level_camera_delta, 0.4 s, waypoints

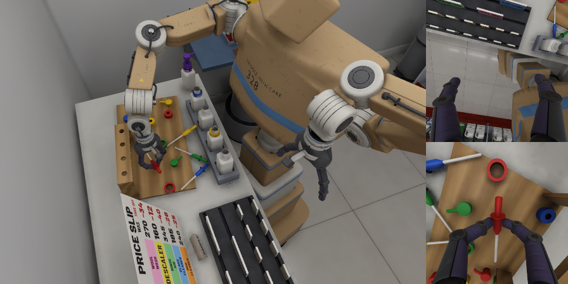R -212 960 561, 6 99 -9, -82 0 -58, 10, tips 0 -13 145, 0 14 146. L 219 670 364, 0 100 0, -57 0 82, 126, tips 0 75 146, 0 -74 147. Base. Camera 1876, 0 83 56, 100 0 0

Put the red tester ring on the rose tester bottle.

R483508526502500501490t500514494i500478490 L500500500500500500500 B500500500
